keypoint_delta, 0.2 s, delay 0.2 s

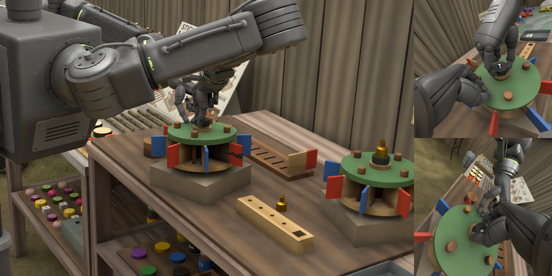R 3 531 1500, 1 100 -2, -31 2 95, 13, tips 22 22 104, 12 58 106, 6 36 56, -8 33 51, -18 34 46. L -25 551 1554, 2 91 -42, -100 1 -1, 0, tips 16 -32 103, 14 -47 103, 6 -37 60, -8 -34 54, -18 -33 48. Base. Camera 705, 1 36 93, 100 -3 0

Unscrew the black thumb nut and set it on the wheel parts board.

R506492500496501515497500489t485513496i504480493m500501497r500501497l500500497 L501509499491500501503501501t497506502i499494502m500500500r500500500l500500500 B500500500
